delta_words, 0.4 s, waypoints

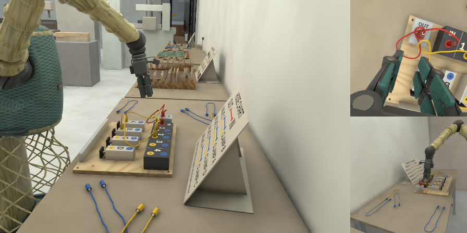R -121 325 1257, 20 98 -1, -3 -1 -100, 30. Base. Camera 501, 1 33 94, 100 -3 0

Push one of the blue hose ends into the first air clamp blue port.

R right 61 down 2 away 131 tipaway 2 cw 26 tipleft 5 B500500500
